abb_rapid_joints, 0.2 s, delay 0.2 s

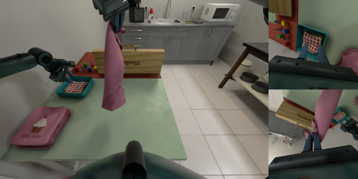R joints 120 11 -81 90 -99 87 39, 495 52 1270, 65 17 -74, -56 77 -30, 6. L joints 91 58 -98 81 81 -57 -67, 611 376 970, 47 -2 -88, -88 6 -47, 30. Torso joints 414. Base. Head 0 43. Camera 112 0 1347, 73 0 -68, 0 -100 0
T_ROB_R: MoveAbsJ [119.5,11.2,-80.7,89.6,-99.1,87.2,38.8], vmax, fine, tool0;
T_ROB_R: g_MoveTo 5.6;
T_ROB_L: MoveAbsJ [91.1,57.7,-98.1,81.0,80.7,-57.1,-66.8], vmax, fine, tool0;
T_ROB_L: g_MoveTo 29.8;
Set_torso [413.7];
Set_base [0.0,0.0,0.0];
Set_head [-0.1,43.1];

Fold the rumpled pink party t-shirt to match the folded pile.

T_ROB_R: MoveAbsJ [117.8,9.8,-78.5,86.4,-95.4,88.2,50.0], vmax, fine, tool0;
T_ROB_R: g_MoveTo 4.8;
